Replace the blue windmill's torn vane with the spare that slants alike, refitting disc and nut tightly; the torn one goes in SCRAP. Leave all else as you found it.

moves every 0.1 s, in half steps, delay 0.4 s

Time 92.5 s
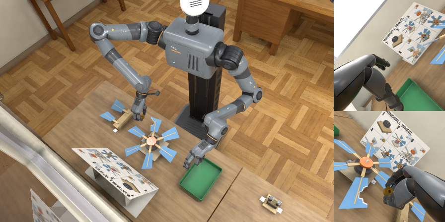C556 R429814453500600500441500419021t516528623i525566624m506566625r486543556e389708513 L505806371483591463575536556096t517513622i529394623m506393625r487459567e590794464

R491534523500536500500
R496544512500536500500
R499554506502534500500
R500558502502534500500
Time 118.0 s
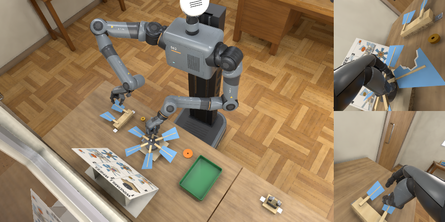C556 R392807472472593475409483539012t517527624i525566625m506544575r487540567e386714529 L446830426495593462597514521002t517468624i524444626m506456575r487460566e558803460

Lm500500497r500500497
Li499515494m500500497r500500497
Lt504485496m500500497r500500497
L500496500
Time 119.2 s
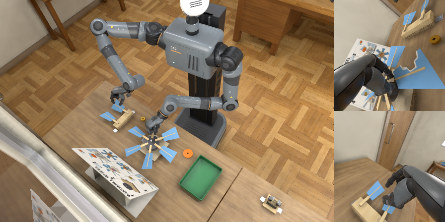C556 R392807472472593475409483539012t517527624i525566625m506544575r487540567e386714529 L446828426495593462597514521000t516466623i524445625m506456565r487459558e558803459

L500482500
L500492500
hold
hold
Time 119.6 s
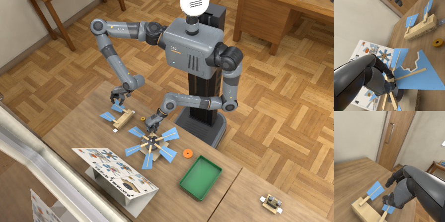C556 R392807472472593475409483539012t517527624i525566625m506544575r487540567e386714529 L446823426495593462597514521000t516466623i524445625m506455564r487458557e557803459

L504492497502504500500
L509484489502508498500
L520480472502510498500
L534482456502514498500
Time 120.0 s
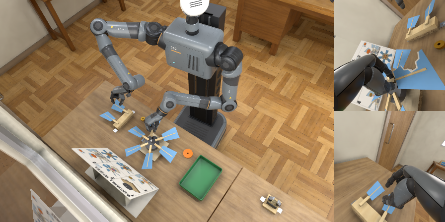C556 R392807472472593475409483539012t517527624i525566625m506544575r487540567e386714529 L446820426495593463597514521000t516466623i524445625m506455564r487458557e556803458

L548488438504520499500
L560492425504524499500
L565496418504524501500
L566500414504524501500t505485495r500499499
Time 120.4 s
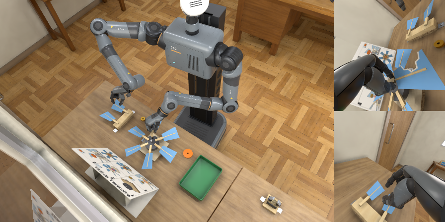C556 R392807472472593475409483539012t517527624i525566625m506544575r487540567e386714529 L449817422493593464598513515000t516466623i524445625m506455564r487458557e560801453

L566500414504524501500
L568500414504522501500
L568502412504522501500
L568504412502524500500
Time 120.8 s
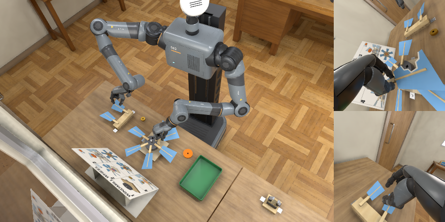C556 R392807472472593475409483538012t517527624i525566625m506544575r487540567e386714529 L460815408489594468599512500000t516466623i524445625m506455564r487458557e572796444

L568502412502524500500
L566502414502524500500e512460469
L566500414502524500500e497472473
L565504416502524500500
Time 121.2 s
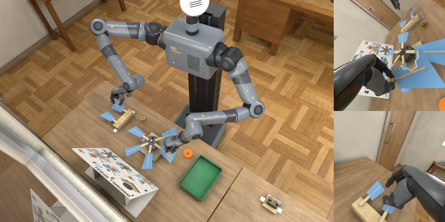C556 R392807472472593475409483538012t517527624i525566625m506544575r487540567e386714529 L477815386483595473597512480000t516466623i524445625m506455564r486457556e588780431

L556514425502524502500
L546528437502524502500
L534540458500522502500
L521546475498518502500
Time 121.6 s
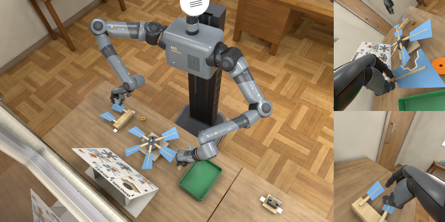C556 R392807472472593475409483539012t517527624i525566625m506544575r487540567e386714529 L492815367477595478592513463000t517466623i524445625m506455564r486457556e589772424

L510542487498512500500
L502532496500508500500
L500516500
hold
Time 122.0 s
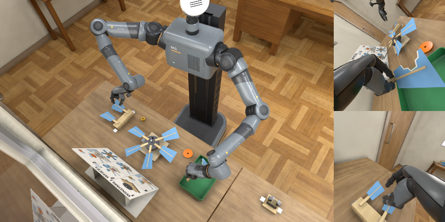C556 R392807472472593475409483538012t517527624i525566625m506544575r487540567e386714529 L501822355472594483584516448000t517466623i524445625m506455564r486457556e582772420

hold
L505506507
L509512511
L511522511498500500500
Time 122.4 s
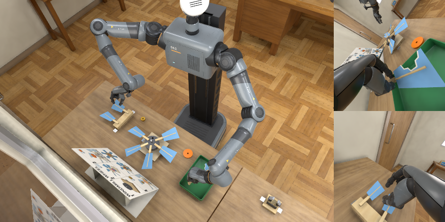C556 R392807472472593475409483539012t517527624i525566625m506544575r487540567e386714529 L502828354470594484581516443000t517466623i524445625m506455564r486457556e579773419

L509534511
L507544511
L505546507
L501538504
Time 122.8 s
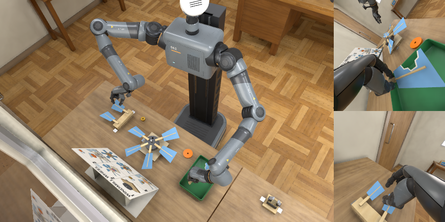C556 R392807472472593475409483539012t517527624i525566625m506544575r487540567e386714529 L503830356471594484581516443000t517466623i524445625m506455564r486457556e581774421

L500528502
L500518500
L500510500
hold
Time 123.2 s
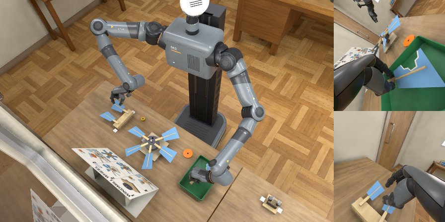C556 R392807472472593475409483539012t517527624i525566625m506544575r487540567e386714529 L504838357471594484581515443000t517466623i524445625m506455564r486457556e580776422

hold
hold
L500502498500500500500
hold
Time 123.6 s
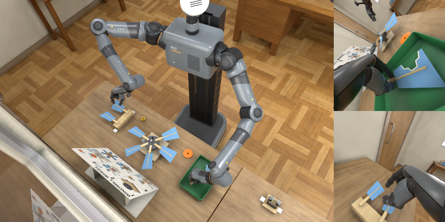C556 R392807473472593475409483539012t517527624i525566625m506544575r487540567e386714529 L504842358470594483581515443000t516466623i524444625m506455564r486457556e578778423

L500502500
hold
L500500498
hold
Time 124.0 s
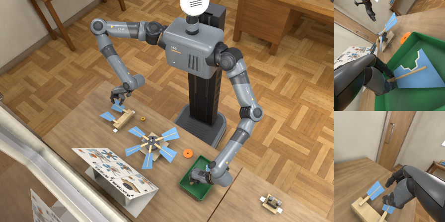C556 R392807472472593475409483539012t517527624i525566625m506544575r487540567e386714529 L504842358470594483581515443000t516466623i524444625m506455564r486457556e578778423

hold
hold
R498502498502496500500 L502504500t503490497i499511496
R497506496504492499500 L502508500t501497499i500503499
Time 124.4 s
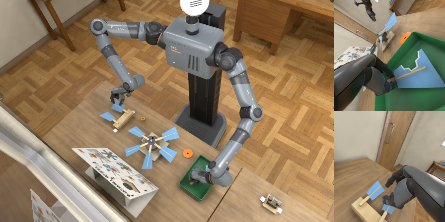C556 R392807472472593475409483539012t517527624i525566625m506544575r487540567e386714529 L504842357470594483581515443000t516466623i524444625m506455564r486457556e578778423

R493510493508486499500 Lt500501500i500499500
R487512488510480499500 L502504500t500502500i500499500
R486516484512476498500 L500496500t500502500i500499499
R484518484515472496500 L500484500500498498500t500502500i500498500
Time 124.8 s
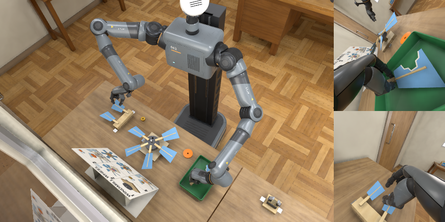C556 R392807472473593476408483536012t517527624i525566625m506544575r487540567e386714529 L504842357470594483581515443000t516466623i524444625m506455564r486457556e578778422

R484520484515468496500 L500466500498496498500t501506500i501492500m500501502r500501502
R484520486515468496500 L500448502496494498500t501507500i501492500m500500506r500502506
R484520486515468496500 L501432508494490497500t501505501m500500506r500503506
R484520484513468494500 L502420512492486497500t500501500i500498500m500500506r500502506
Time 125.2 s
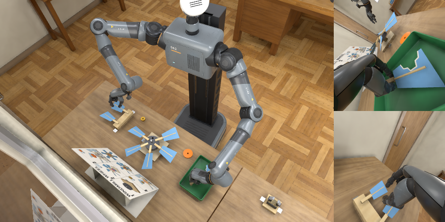C556 R389810469478596480404482520012t517527624i525566625m506544575r487540567e386714530 L504842357471594483581515443004t516468623i524442625m506455564r486457556e578778423

R484520484513468494500 L505416521489482495500t500499500m500500505r500500505
R482520484513468494500 L508418531487480494500m500501504
R482520484511468491500 L509430537488482496500r500500502
R484520484509468491500 L509446537490486497500
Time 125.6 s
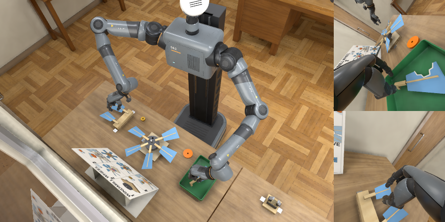C556 R386815466485598487401485494012t517527624i525566625m506544575r487540567e386713532 L505829358474594478585511448014t517475624i525434625m506456569r487460562e585775424

R484520484509470493500 L508462529494490497500m500500501
R486522486507474493500 L506476519496494499500
R489522489505480493500 L503490508
R493520493505486495500e500500488 L500498502
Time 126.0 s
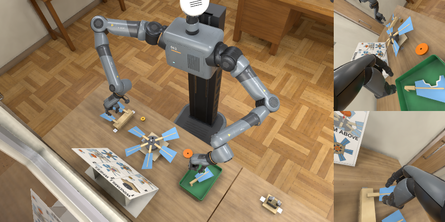C556 R382820462493600494405492468012t517527624i525566625m506544575r487540567e387713534 L507812365482592466592503460012t517474623i525434625m506457574r487460566e598769430

R495516495502492498500e500500488
R499510496500496500500e499502492 Le502494498
hold
hold
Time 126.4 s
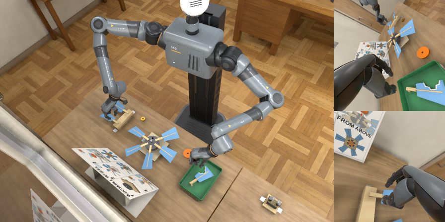C556 R380826460500600500413500451012t517527624i525566625m506544575r487540567e387713533 L508808368484591463593501464012t517474623i525434625m506457575r487460567e603767433

hold
R500500500
hold
Lt500504501i501494501m500500504
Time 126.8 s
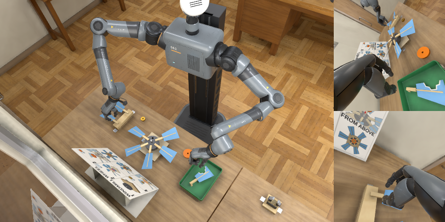C556 R379827459500600500414500449012t517527624i525566625m506544575r487540567e386714531 L507808368484591463593501463012t517474623i525434625m506457575r487460567e603766433

Lt500516502i502481502m500496521
Lt500529501i503472501m500474541
Lt500532497i503469497m500451541
Lt500523496i502479496m500444525
Lm500465507
Lm500482500
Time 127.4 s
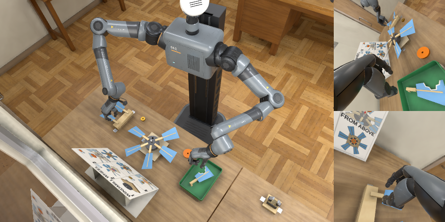C556 R379827459500600500414500449012t517527624i525566625m506544575r487540567e386714531 L507808368484591463593501463030t517484625i526420627m506455590r487460567e603766433

hold
hold
hold
hold
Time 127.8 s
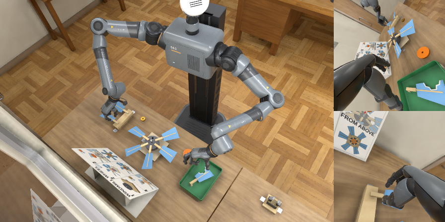C556 R379827459500600500414500449012t517527624i525566625m506544575r487540567e386714531 L507808368484591463593501463096t517512622i529394623m506396625r487460567e603766433

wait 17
R500506500
R500512500500498498500
R500518500
R500524502
R500528502
R500528500
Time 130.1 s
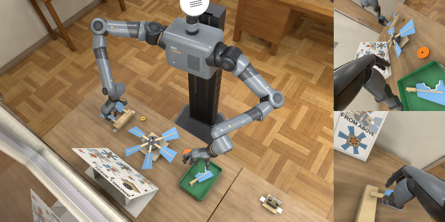C556 R379828459500600500414500449012t517527624i525566625m506544575r487540567e386714531 L507808368484591463593501463096t517513622i529394623m506393624r487460567e603766433

R500526500
R498518500
R500512500
R500508500
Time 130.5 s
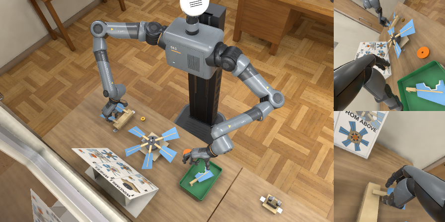C556 R380833460501600500414501448012t517527624i525566625m506544575r487540567e386718528 L507808368484591463593501463096t517513622i529394623m506393624r487460567e603766433

hold
hold
Rt500499500
hold
